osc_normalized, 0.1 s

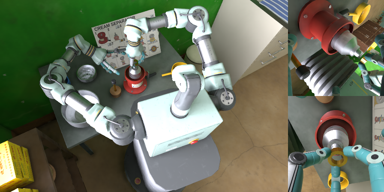R 445 43 225, 0 0 -100, 82 -57 0, 28, tips 0 -19 146, 20 12 146, -22 12 146. L 484 139 183, -39 -71 -59, 62 -67 40, 142, tips 0 82 147, 71 -41 147, -71 -41 147. Base. Camera -196 236 1055, 45 -18 -88, -33 -94 3

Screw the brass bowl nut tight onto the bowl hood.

[0.000, 0.000, 0.000, 0.000, 0.000, 0.000, 0.81, 0.000, 0.000, 0.000, 0.000, 0.000, 0.000, 0.000, 0.000, 0.000, -0.002, -0.012, -0.020, -0.013, 0.003, 0.002, -1.00, 0.000, 0.000, 0.000, 0.000, 0.000, 0.000, 0.000, 0.000, 0.000, 0.000, 0.000, 0.000]
